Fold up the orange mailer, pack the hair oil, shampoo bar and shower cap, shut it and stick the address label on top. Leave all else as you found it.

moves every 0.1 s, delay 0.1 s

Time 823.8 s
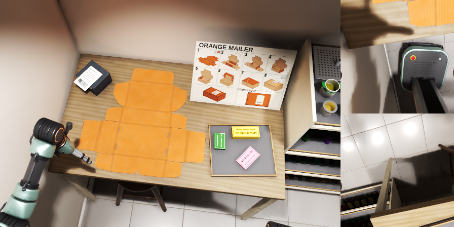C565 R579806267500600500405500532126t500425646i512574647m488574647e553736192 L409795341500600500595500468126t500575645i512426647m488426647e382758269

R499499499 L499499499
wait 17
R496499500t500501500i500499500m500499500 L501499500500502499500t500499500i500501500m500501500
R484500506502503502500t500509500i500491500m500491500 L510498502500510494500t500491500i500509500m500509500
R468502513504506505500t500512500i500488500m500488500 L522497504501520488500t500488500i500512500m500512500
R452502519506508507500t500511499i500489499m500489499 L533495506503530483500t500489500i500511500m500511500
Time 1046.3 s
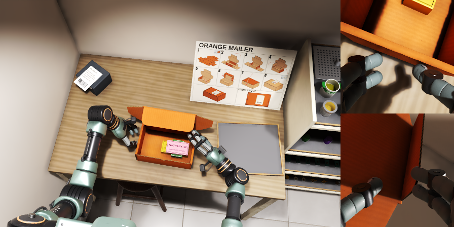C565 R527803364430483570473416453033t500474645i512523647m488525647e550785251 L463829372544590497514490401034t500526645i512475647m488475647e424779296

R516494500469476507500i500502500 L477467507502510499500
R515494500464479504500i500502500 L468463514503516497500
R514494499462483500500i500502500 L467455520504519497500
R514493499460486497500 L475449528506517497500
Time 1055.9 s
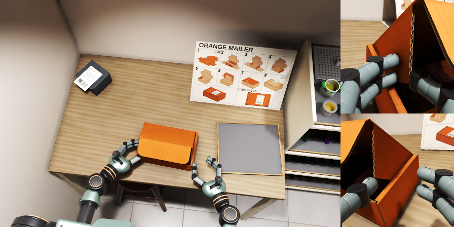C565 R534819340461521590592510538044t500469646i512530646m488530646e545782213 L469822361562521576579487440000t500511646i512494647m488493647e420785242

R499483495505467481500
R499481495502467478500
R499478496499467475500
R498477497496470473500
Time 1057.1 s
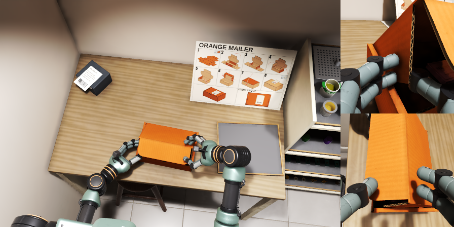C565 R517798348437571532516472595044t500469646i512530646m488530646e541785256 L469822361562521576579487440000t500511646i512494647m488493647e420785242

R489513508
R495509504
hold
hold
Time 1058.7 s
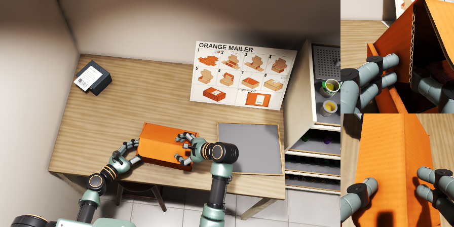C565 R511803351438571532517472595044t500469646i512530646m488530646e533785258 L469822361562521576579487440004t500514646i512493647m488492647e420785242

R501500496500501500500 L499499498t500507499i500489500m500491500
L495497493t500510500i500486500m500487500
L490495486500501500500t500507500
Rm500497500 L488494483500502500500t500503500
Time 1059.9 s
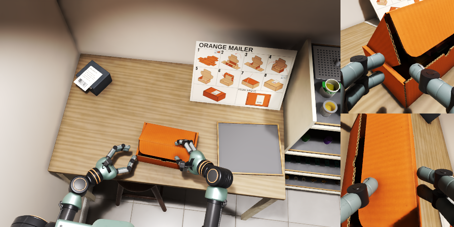C565 R511810350444556561514434574044t500469646i512530646m488530646e528787239 L462817349573532561557521421028t500523646i512478647m488478647e404783237

R499523495511500497500m500498500 L498504488513521538500
R499516492500500500500 L485506492511518539500
R499510491490501502500 L475505496509514540500
R499504493483501503500t500500499 L470503500506509535500
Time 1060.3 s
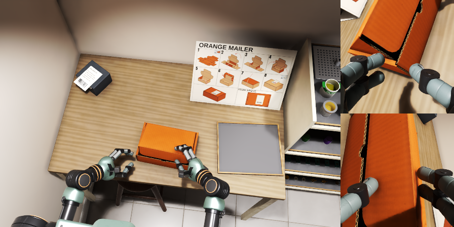C565 R510818347445552566513428568045t500469646i512530646m488532647e528787231 L459819344562561549510555417028t500523646i512478647m488478647e406783238

R498500494480500504500 L471500501504505529500
R499499493479500505500m500495499 L482499501502502517500
R499501493479500505500m500494499 L494499500
R499507493480500504500t500500501m500493499
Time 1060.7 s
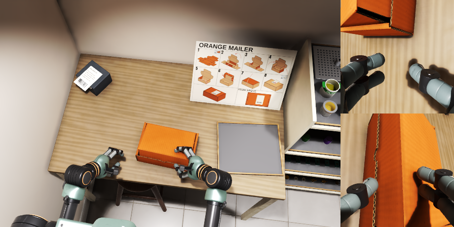C565 R510819345442565549517451585045t500469645i512530646m488532647e528787237 L449820345541577548484558420028t500523646i512478647m488478647e408784239

R499512493483499503500 L500499499500500500500
R499516494488499502500m500493499
R499516496493500502500m500493499
R500511497
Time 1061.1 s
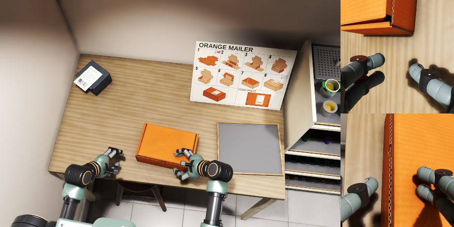C565 R509824342439571534518471594044t500469646i512530646m488530647e531787244 L449820345541577548484558420028t500523646i512478647m488478647e408784239

R500504498
hold
Rm500497499
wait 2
Rm500498500 L501499498
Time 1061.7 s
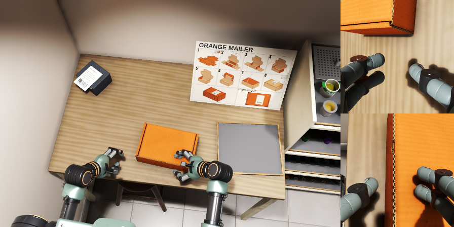C565 R509826342438572533519472594043t500469646i512530646m488528646e531787244 L449820345541577548484558420028t500523646i512478647m488478647e408784239

hold
Rm500499500
Rm500499500
Rm500499500
hold
R500494500m500500501 L500493499
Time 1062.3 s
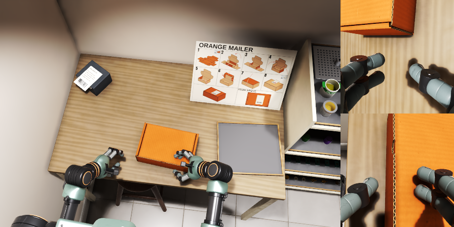C565 R509826342438572533519472594043t500469646i512530646m488528646e531787244 L449820344541577548484558420028t500523646i512478647m488478647e408784239

R500484500 L500482499
R505473498500500498500m500501500 L500473499
R516467493499501496500m500501500 L500471499
R527462487498502493500 L500471499
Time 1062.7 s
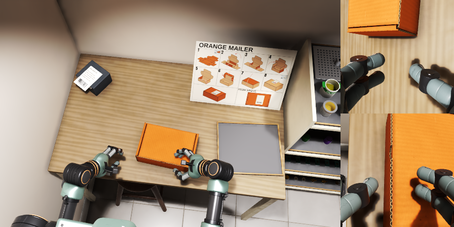C565 R510821342439572533519472594043t500469646i512530646m488529647e531787245 L449814344541577548484558420028t500523646i512478647m488478647e408784240

R533457482497503490500m500501500 L501471499
R533454477497504489500 L501471499
R530453473497504488500 L500472499
R525457472498504488500 L499478499
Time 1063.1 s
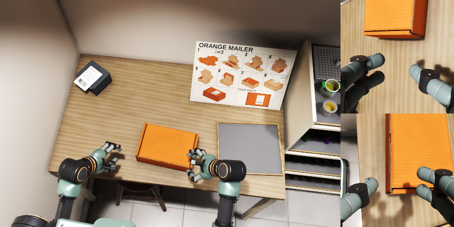C565 R523803335451581533519473594044t500469646i512530646m488529647e541787243 L450802344541577548484558420028t500523646i512478647m488478647e407785244

R519466475499504490500 L500489499
R512478482499503493500 L500497499
hold
R501498498
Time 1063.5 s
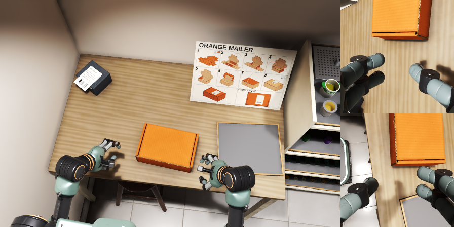C565 R533789325466588534521472594044t500469646i512530646m488530647e550786242 L449796344541577548484558420028t500523646i512478647m488478647e406785247

hold
hold
R499501499 L500501499
R500506499e499508501 L500507499e499508500
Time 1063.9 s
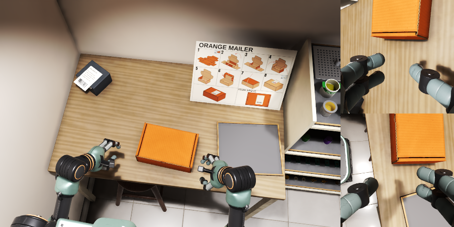C565 R533788325466588534521472594044t500469646i512530646m488530647e550786242 L449796344541577548484558420028t500523646i512478647m488478647e406785247

R500514499e501516502 L500515499e499517500
R500522499e500522500 L500522499e499521499
R500527499e498522496 L500526499e500521497
R499523499e499521498 L500523499e500520498
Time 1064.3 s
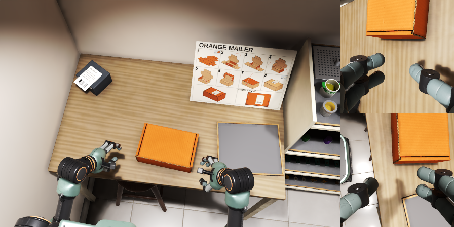C565 R533795325466588533521472594044t500469646i512530646m488530647e550792242 L449803344541577548484558420028t500523646i512478647m488478647e406791247

R499521498e499521500 L500521499e500521499
R500519499e500521501 L500519499e500521500
R500520499e500521501 L500520499e500521500
R500520499e500522501 L500520499e499522500
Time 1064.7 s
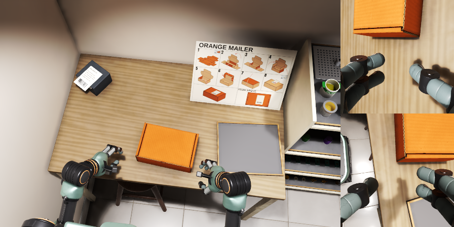C565 R533805324466588533521472594044t500469646i512530646m488530647e550801241 L449812344541577548484558420028t500523646i512478647m488478647e406800246

R500517499e501521503 L500516499e499521502
R500511499e502518505 L500511499e499519504
hold
hold
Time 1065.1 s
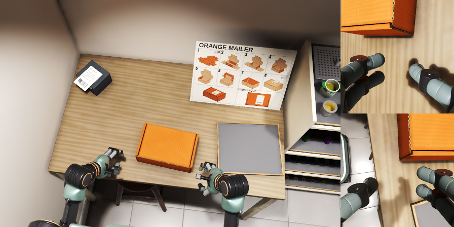C565 R533812324466588534521472594044t500469646i512530646m488530647e550810242 L450820344541577548484558420028t500523646i512478647m488478647e406809247

hold
hold
hold
L490500514503499500500
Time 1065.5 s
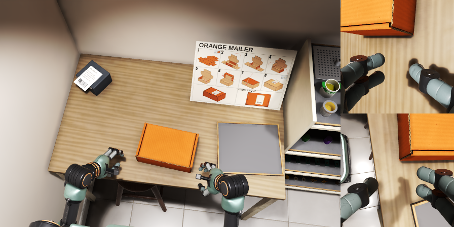C565 R533812324466588534521472594044t500469646i512530646m488530647e550810243 L449820344541577548484558420028t500523646i512478647m488478647e406809247

L479501531506497501500
L470502544509496501500
L466503551510494501500
L465502553511494501500
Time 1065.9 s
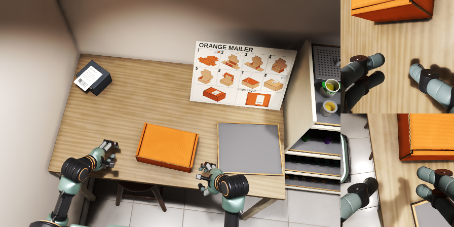C565 R533812324466588534521472594044t500469646i512530646m488530647e551810242 L442821356539574555486564424028t500523646i512478647m488478647e392806255

L465501554512493502500
L465502553512493502500
L465502552512492502500
L465502553513492503500
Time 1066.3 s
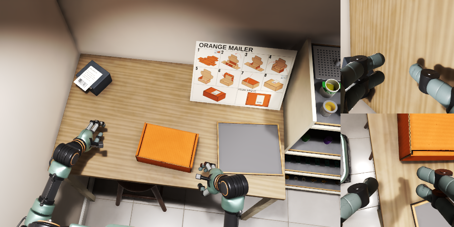C565 R533812324466588534521472594044t500469646i512530646m488530647e551810242 L426822380531565570492575434028t500523646i512478647m488478647e381802266

L466503554513492504500
L466503553513491504500
L467503552514491503500
L472502544512493503500
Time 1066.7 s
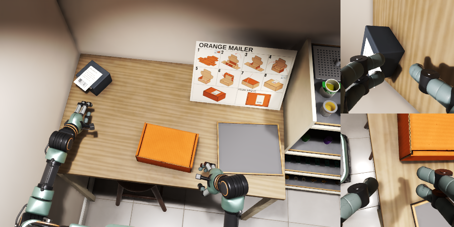C565 R533812324466588534521472594044t500469646i512530646m488530647e551810242 L411823404520552583495585448028t500523646i512478647m488478647e383801277

L479501534509494503500
L489500518505496502500
L497500505
hold
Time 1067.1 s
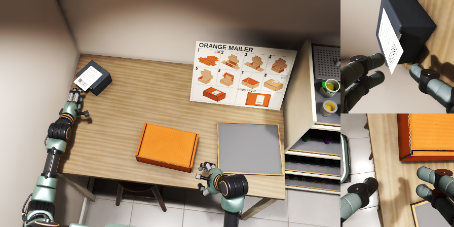C565 R533812325466588534521472594044t500469646i512530646m488530647e550810242 L401823419511541591496591459028t500523646i512478647m488478647e387800286

hold
hold
hold
L502503506
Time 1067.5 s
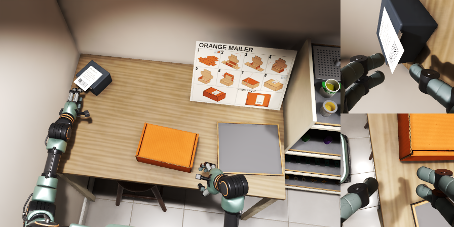C565 R533812324466588534521472594044t500469646i512530646m488530647e550810242 L401824419511541591496591459028t500523646i512478647m488478647e388800286

L502505513501500501500
L503506517
L503507517
L503507518
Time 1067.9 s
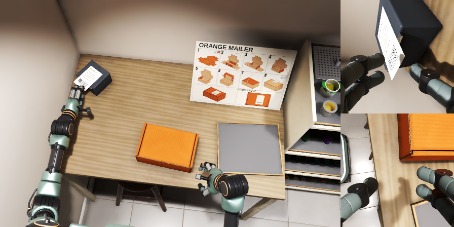C565 R533812324466588534521472594044t500469646i512530646m488530647e550810242 L402826425510540591495592460028t500523646i512478647m488478647e392800291

L503508519
L502505516
L502503509
L501501503
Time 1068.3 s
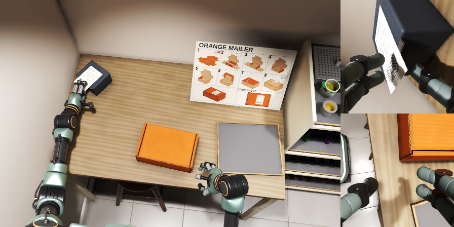C565 R533812325466588534521472594044t500469646i512530646m488530647e550810242 L403830432510540591495592460028t500523646i512478647m488478647e397797299

L500499500
hold
hold
L500499499t500495500i500505500m500505500
Lt500494500i500506500
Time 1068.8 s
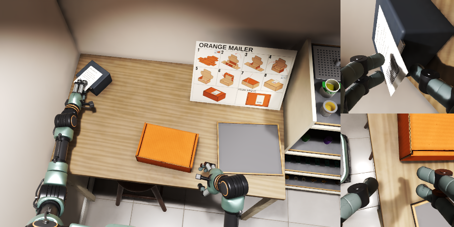C565 R533812324466588534521472594044t500469646i512530646m488530647e551810242 L403830433510540591495592460028t500523646i512478647m488478647e398797301

Lt500494500i500506500m500505500
Lt500494500i500506500m500506500
Lt500494500i500506500m500505500
Lt500494500i500506500m500506500
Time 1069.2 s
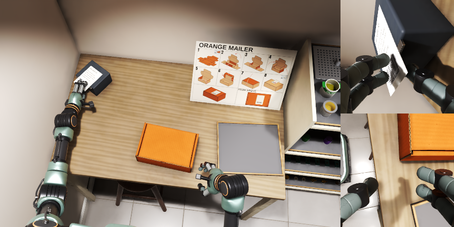C565 R533812324466588534521472594044t500469646i512530646m488530647e551810242 L403830433510540591495592460015t500516646i512484647m488484647e398797301

Lt500494500i500506500m500506500
Lt500494500i500506500m500506500
Lt500495500i500506500m500506500
Lt500498499i500502499m500501499
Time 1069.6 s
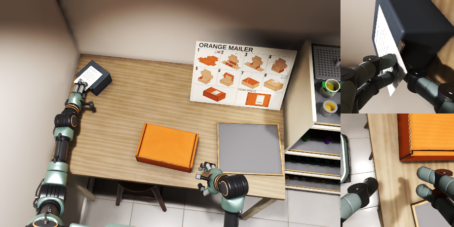C565 R533812324466588534521472594044t500469646i512530646m488530647e551810242 L403830433510540591495592460001t500509646i512491647m488490647e398797301

Lt500494497i500505497m500505498
Lt500489494i500509495m500508496
Lt500487493i500511495m500511495
hold
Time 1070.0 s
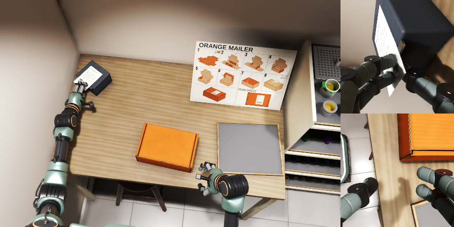C565 R533812324466588534521472594044t500469646i512530646m488530647e551810242 L403830433510540591495592460000t500507646i512492647m488491647e398797301

hold
hold
hold
hold
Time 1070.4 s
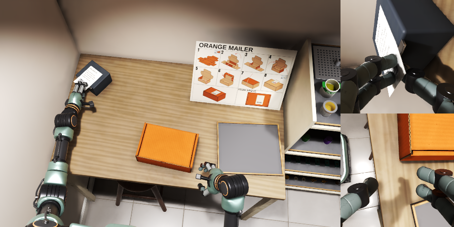C565 R533812324466588534521472594044t500469646i512530646m488530647e551810242 L403830433510540591495592460000t500506645i512493647m488492646e398797301

L500499497
L498497492t500489495
L495495487
L493494482
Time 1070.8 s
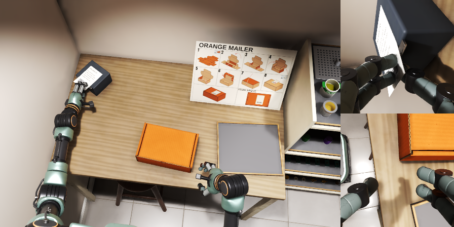C565 R533813325466588533521472594044t500469646i512530646m488530647e551810242 L403829433510540591495592460000t500506645i512493646m488492646e397797300

L493492483
L494493485
L495492486
L499481487
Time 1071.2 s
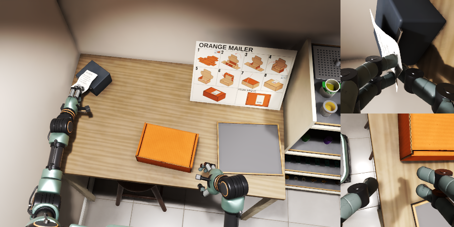C565 R533812324466588534521472594044t500469646i512530646m488530647e551810242 L400827426510540591495592460000t500505644i512493646m488492646e392799293

L504468487t500493497i500508497m500508497
L507463486t500495497i500506497m500507497
L506466487
L504478492
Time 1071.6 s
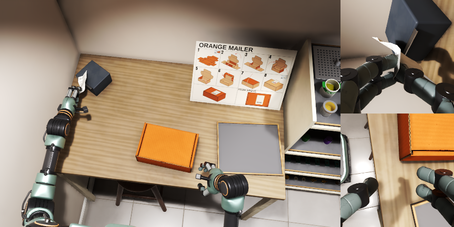C565 R533812324466588534521472594044t500469646i512530646m488530647e551810242 L400816420510540591495592460000t500505644i512494646m488493646e386799288

Lt500494498i500505498m500506498
hold
hold
L500498499
